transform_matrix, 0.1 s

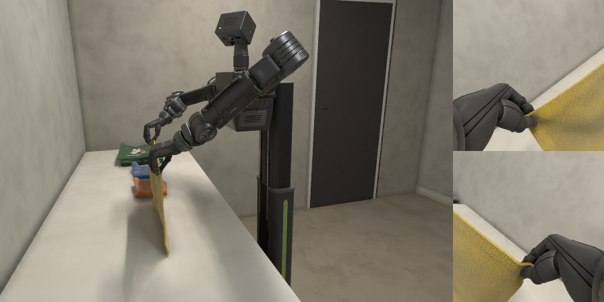R 435 -76 1091, 22 24 -95, 96 14 25, 0, tips 12 34 104, 19 43 106, 3 41 106, -11 38 102, -23 40 92. L 435 329 1092, 21 -30 -93, -95 15 -27, 0, tips 11 -32 105, 18 -43 106, 4 -42 106, -10 -38 102, -23 -40 92. Base. Camera 490 1269 1372, -27 -93 -24, -96 28 -2
right matrix: -0.192 0.957 0.217 0.435 0.960 0.138 0.244 -0.076 0.204 0.255 -0.945 1.091; gripper: 0.000; thumb: 0.012 0.034 0.104; index: 0.019 0.043 0.106; middle: 0.003 0.041 0.106; ring: -0.011 0.038 0.102; little: -0.023 0.040 0.092
left matrix: -0.216 -0.953 0.214 0.435 -0.943 0.147 -0.298 0.329 0.252 -0.266 -0.930 1.092; gripper: 0.000; thumb: 0.011 -0.032 0.105; index: 0.018 -0.043 0.106; middle: 0.004 -0.042 0.106; ring: -0.010 -0.038 0.102; little: -0.023 -0.040 0.092
base: 0.000 0.000 0.000

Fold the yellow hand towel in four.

right matrix: -0.189 0.957 0.221 0.449 0.961 0.134 0.241 -0.076 0.201 0.258 -0.945 1.083; thumb: 0.020 0.073 0.078; index: 0.015 0.019 0.092; middle: 0.005 0.027 0.097; ring: -0.011 0.039 0.103; little: -0.023 0.040 0.091
left matrix: -0.215 -0.953 0.214 0.448 -0.943 0.147 -0.297 0.329 0.252 -0.266 -0.930 1.083; thumb: 0.019 -0.074 0.078; index: 0.015 -0.020 0.093; middle: 0.004 -0.028 0.098; ring: -0.010 -0.039 0.102
